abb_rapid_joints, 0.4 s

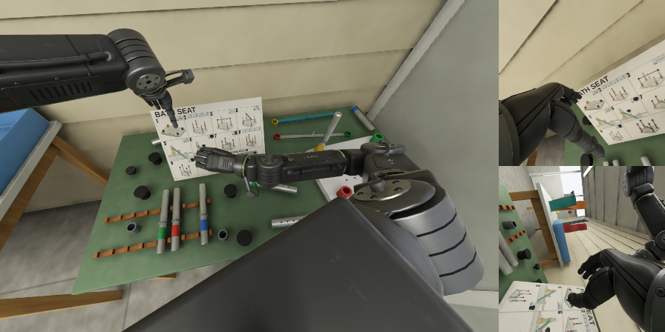R joints 29 59 -62 137 -17 -29 34, 440 -69 234, 77 23 -60, 19 81 56, 36, tips 13 15 104, 17 64 105, 3 64 105, -11 64 102, -23 66 92. L joints 115 12 -109 90 77 -69 83, 568 -31 343, 0 0 -100, -100 0 0, 81, tips 13 10 103, 18 -89 104, 3 -90 105, -11 -90 102, -24 -88 86. Torso joints 653. Base. Camera 116 -37 652, 49 -28 -82, -49 -87 0
T_ROB_R: MoveAbsJ [29.2,58.9,-62.2,137.1,-17.5,-28.9,34.4], vmax, fine, tool0;
T_ROB_R: g_MoveTo 35.8;
T_ROB_R: Set_thumb [12.8,15.3,104.2];
T_ROB_R: Set_index [17.5,63.9,105.0];
T_ROB_R: Set_middle [3.0,63.5,105.5];
T_ROB_R: Set_ring [-10.7,64.2,102.3];
T_ROB_R: Set_little [-23.2,66.1,91.9];
T_ROB_L: MoveAbsJ [114.7,11.8,-109.0,90.0,77.1,-69.1,82.7], vmax, fine, tool0;
T_ROB_L: g_MoveTo 80.6;
T_ROB_L: Set_thumb [12.7,10.3,103.3];
T_ROB_L: Set_index [17.7,-89.1,104.2];
T_ROB_L: Set_middle [3.3,-89.6,105.2];
T_ROB_L: Set_ring [-10.5,-90.1,102.1];
T_ROB_L: Set_little [-23.7,-87.9,85.7];
Set_torso [652.9];
Set_base [0.0,0.0,0.0];

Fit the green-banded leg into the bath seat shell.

T_ROB_R: MoveAbsJ [50.6,44.8,-80.2,135.8,11.0,-34.0,25.1], vmax, fine, tool0;
T_ROB_R: g_MoveTo 35.7;
T_ROB_R: Set_thumb [12.9,15.3,104.2];
T_ROB_R: Set_ring [-10.7,63.7,102.3];
T_ROB_R: Set_little [-23.2,66.0,91.9];
T_ROB_L: MoveAbsJ [114.7,11.8,-109.0,90.0,77.1,-69.1,82.6], vmax, fine, tool0;
Set_base [-0.1,0.1,0.0];
